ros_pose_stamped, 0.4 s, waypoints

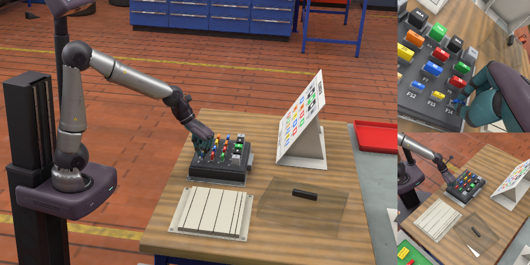R 437 260 79, -1 -1 -100, 99 12 -1, 0, tips 15 36 123, 17 52 125, 7 45 63, -10 43 56, -22 42 51. Base. Camera 1057 -1339 935, -34 85 -41, 92 38 3
pose: {position: {x: 0.4372, y: 0.2601, z: 0.0793}, orientation: {x: -0.663, y: -0.749, z: 0.006, w: 0.001}}
gripper: {position: 0.0000}
thumb: {thumb_x: 0.0147, thumb_y: 0.0361, thumb_z: 0.1233}
index: {index_x: 0.0166, index_y: 0.0519, index_z: 0.1246}
middle: {middle_x: 0.0066, middle_y: 0.0450, middle_z: 0.0627}
ring: {ring_x: -0.0100, ring_y: 0.0427, ring_z: 0.0559}
little: {little_x: -0.0219, little_y: 0.0416, little_z: 0.0507}
base: {forward: 0.0000, left: 0.0000, turn_left: 0.000}

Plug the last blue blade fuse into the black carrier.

pose: {position: {x: 0.4376, y: 0.2601, z: 0.0723}, orientation: {x: -0.662, y: -0.749, z: 0.012, w: 0.006}}
thumb: {thumb_x: 0.0154, thumb_y: 0.0429, thumb_z: 0.1214}
index: {index_x: 0.0179, index_y: 0.0439, index_z: 0.1215}
middle: {middle_x: 0.0066, middle_y: 0.0450, middle_z: 0.0626}
ring: {ring_x: -0.0101, ring_y: 0.0430, ring_z: 0.0558}
little: {little_x: -0.0212, little_y: 0.0408, little_z: 0.0511}
